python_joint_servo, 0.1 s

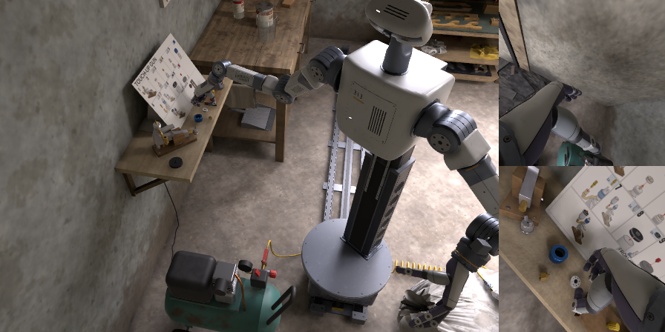R joints -11 39 68 61 47 -64 -39, 225 -805 23, 0 0 -100, 82 -58 0, 23, tips 16 21 106, 17 73 107, 6 44 75, -10 41 66, -21 39 59. L joints -4 55 33 126 -118 82 -73, 492 411 352, 61 -64 -47, -45 -76 46, 96, tips 15 12 123, 21 -106 124, 4 -106 125, -13 -107 122, -28 -104 102. Torso joints 812. Base. Camera 984 483 1215, -42 -53 -74, -76 65 -3
right.servo_j([-0.199, 0.685, 1.189, 1.063, 0.820, -1.119, -0.681])
right.gripper.move(0.023)
right.move_thumb(0.016, 0.021, 0.106)
right.move_index(0.017, 0.073, 0.107)
right.move_middle(0.006, 0.044, 0.075)
right.move_ring(-0.010, 0.041, 0.066)
right.move_little(-0.021, 0.039, 0.059)
left.servo_j([-0.067, 0.967, 0.575, 2.192, -2.058, 1.428, -1.278])
left.gripper.move(0.096)
left.move_thumb(0.015, 0.012, 0.123)
left.move_index(0.021, -0.106, 0.124)
left.move_middle(0.004, -0.106, 0.125)
left.move_ring(-0.013, -0.107, 0.122)
left.move_little(-0.028, -0.104, 0.102)
torso.move(0.812)
base.move(0.000, 0.000, 0.000)

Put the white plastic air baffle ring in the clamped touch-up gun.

right.servo_j([-0.184, 0.679, 1.178, 1.013, 0.827, -1.077, -0.718])
right.move_thumb(0.016, 0.020, 0.106)
right.move_index(0.017, 0.072, 0.107)
right.move_middle(0.007, 0.044, 0.074)
right.move_ring(-0.010, 0.041, 0.065)
right.move_little(-0.021, 0.039, 0.058)
left.servo_j([-0.066, 0.968, 0.574, 2.189, -2.058, 1.427, -1.279])
